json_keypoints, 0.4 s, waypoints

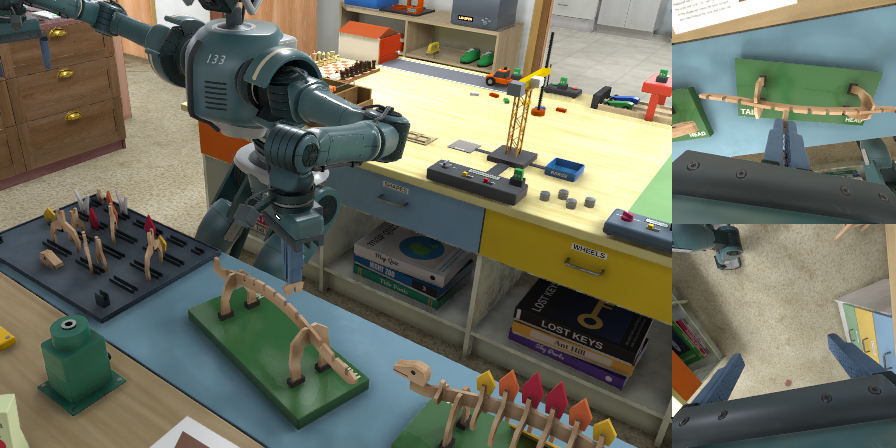R 367 -480 279, -1 0 -100, 100 2 -1, 110. L 358 622 195, 0 -1 -100, -19 -98 1, 4. Base. Camera 875 1272 745, -60 -64 -49, -74 67 3
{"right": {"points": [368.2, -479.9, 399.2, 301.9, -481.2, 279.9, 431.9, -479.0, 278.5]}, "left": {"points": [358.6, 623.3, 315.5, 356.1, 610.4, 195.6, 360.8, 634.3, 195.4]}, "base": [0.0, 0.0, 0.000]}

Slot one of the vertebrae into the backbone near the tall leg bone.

{"right": {"points": [368.5, -479.8, 399.2, 302.2, -481.1, 279.9, 432.2, -479.0, 278.5]}, "left": {"points": [365.0, 697.9, 294.9, 364.2, 688.1, 174.9, 365.5, 708.1, 174.9]}}
